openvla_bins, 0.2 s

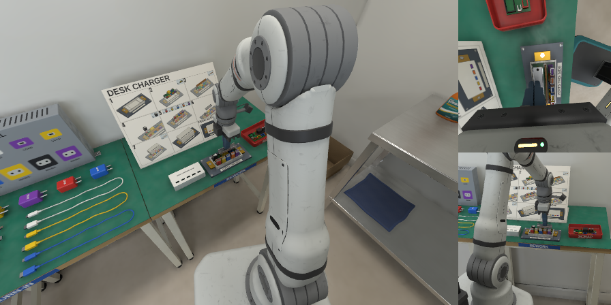R -11 -30 746, 0 66 75, 53 64 -56, 1. Camera 1390, 0 -67 -74

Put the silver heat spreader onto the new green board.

128 130 130 128 128 128 1
